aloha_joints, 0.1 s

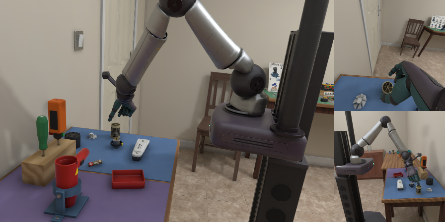R joints -32 51 -32 106 127 -25 -13, 573 -79 98, 48 -5 -88, -11 -99 0, 37, tips 15 11 125, 15 82 125, 6 44 74, -10 40 66, -21 39 59. Torso joints 721. Base. Camera 96 907 463, 24 -93 -29, -96 -27 9
[-0.552, 0.885, -0.560, 1.855, 2.223, -0.433, -0.229, 0.38, 0.015, 0.011, 0.125, 0.015, 0.082, 0.125, 0.006, 0.044, 0.074, -0.010, 0.040, 0.066, -0.021, 0.039, 0.059, 0.721, 0.000, 0.000, 0.000]

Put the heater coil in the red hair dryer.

[-0.557, 0.899, -0.563, 1.852, 2.221, -0.430, -0.215, 0.38, 0.015, 0.011, 0.125, 0.015, 0.082, 0.125, 0.006, 0.044, 0.074, -0.010, 0.040, 0.067, -0.021, 0.039, 0.059, 0.721, 0.000, 0.000, 0.000]
